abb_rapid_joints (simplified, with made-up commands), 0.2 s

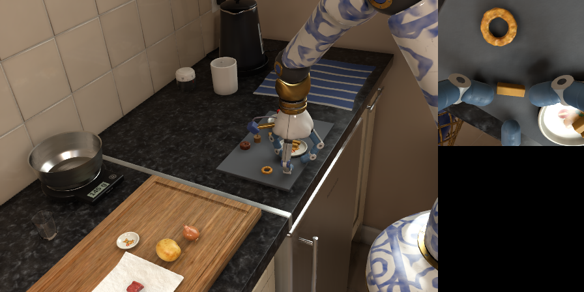R joints 13 25 -32 117 19 43 48, 366 -253 12, 0 1 -100, -25 -97 -1, 35, tips 0 -25 133, 22 13 133, -22 13 133. Torso joints 533. Base. Camera 361 619 659, 16 -81 -56, -99 -14 -9
MoveAbsJ [13.1,24.6,-31.8,117.2,19.2,43.4,47.8], v10, fine, tool0;
g_MoveTo 34.8;
Set_thumb [0.0,-25.4,132.8];
Set_index [21.7,13.2,132.7];
Set_middle [-22.0,12.6,132.8];
Set_torso [532.8];
Set_base [0.0,0.0,0.0];

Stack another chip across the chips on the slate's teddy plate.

g_MoveTo 24.5;
Set_thumb [0.0,-20.4,132.8];
Set_index [17.7,10.2,132.7];
Set_middle [-17.0,9.6,132.8];
